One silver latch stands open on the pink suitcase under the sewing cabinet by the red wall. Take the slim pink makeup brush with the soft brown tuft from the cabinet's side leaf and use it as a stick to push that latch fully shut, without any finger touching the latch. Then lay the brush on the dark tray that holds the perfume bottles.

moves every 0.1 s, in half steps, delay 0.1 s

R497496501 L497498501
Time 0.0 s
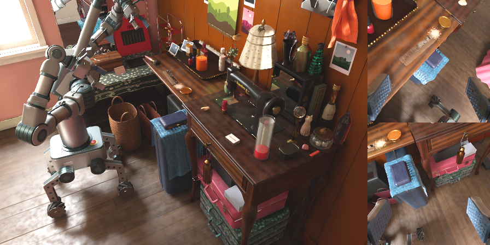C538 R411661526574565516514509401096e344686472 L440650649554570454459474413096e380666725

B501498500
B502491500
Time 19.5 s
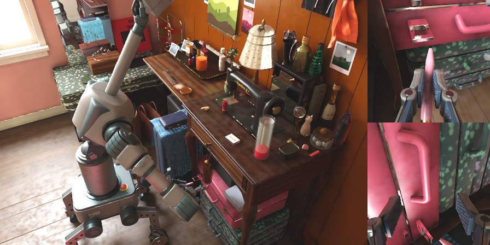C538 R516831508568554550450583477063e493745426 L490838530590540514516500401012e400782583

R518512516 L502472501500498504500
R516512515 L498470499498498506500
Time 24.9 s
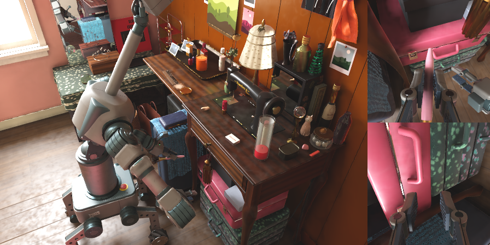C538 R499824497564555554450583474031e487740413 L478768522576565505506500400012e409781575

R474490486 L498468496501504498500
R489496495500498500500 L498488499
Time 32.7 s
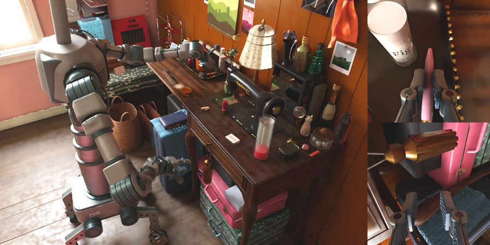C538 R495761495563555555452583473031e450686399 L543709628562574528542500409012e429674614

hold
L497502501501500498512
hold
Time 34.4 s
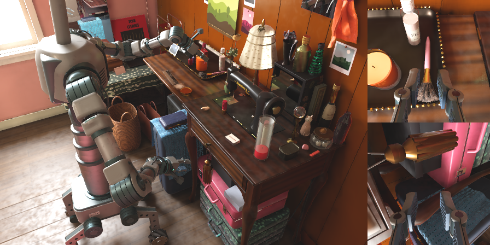C538 R495761495563554555452583473031e450687399 L520681617565571527539500408024e415673628

L496496500
hold
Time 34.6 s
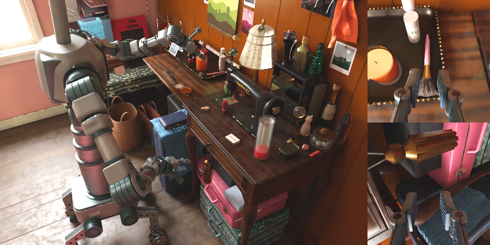C538 R495761495563555555452583473031e450687399 L519681617565571527539500408024e415673628

hold
hold
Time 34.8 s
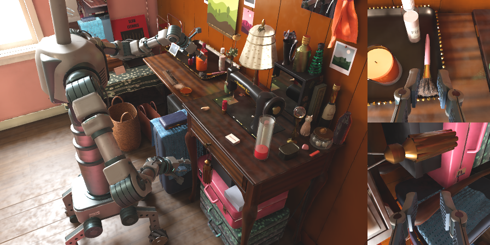C538 R495761495563555555452583473031e450687399 L519681617565571527539500408024e415673628

R498498499
hold
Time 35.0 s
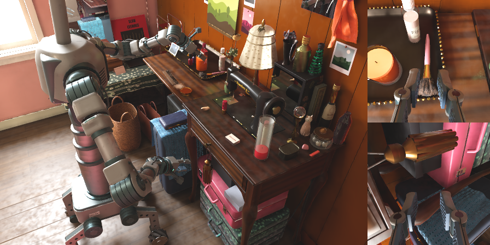C538 R495761495563555555452583473031e450687399 L519680617565571527539500408024e415673628

hold
hold
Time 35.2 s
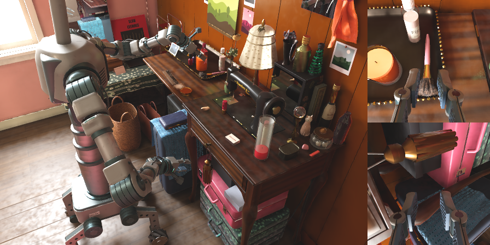C538 R495761495563555555452583473031e450687399 L519681617565571527539500408024e415673628

hold
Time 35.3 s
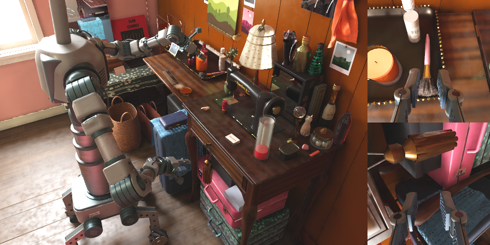C538 R495761495563555555452583473031e450687399 L519680617565571527539500408024e415673628

hold
hold
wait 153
done
